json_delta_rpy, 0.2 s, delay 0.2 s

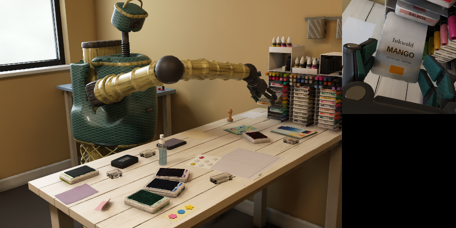R 707 348 130, 10 72 -69, 99 -14 0, 83. Base. Camera 1505 -1471 542, -60 76 -24, 79 61 -3

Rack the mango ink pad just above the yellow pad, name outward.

{"arm": {"position": {"x": 0.4, "y": 1.4, "z": 1.2}, "rotation": {"roll": -1.6, "pitch": 0.2, "yaw": 0.0}, "grip": 0.64}}
